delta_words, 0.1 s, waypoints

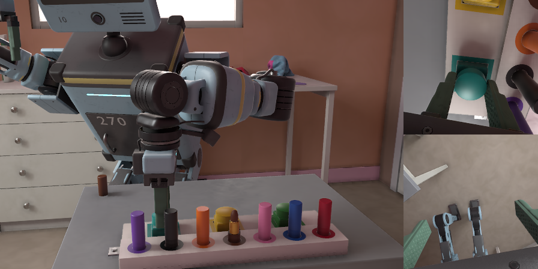R -473 44 911, 0 100 0, -97 0 25, 110. L -68 298 619, 0 100 0, 2 0 -100, 37. Base. Camera 346, 0 25 97, 100 1 0

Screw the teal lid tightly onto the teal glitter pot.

R right 0 L down 1 cw 17 close 9 B500500499
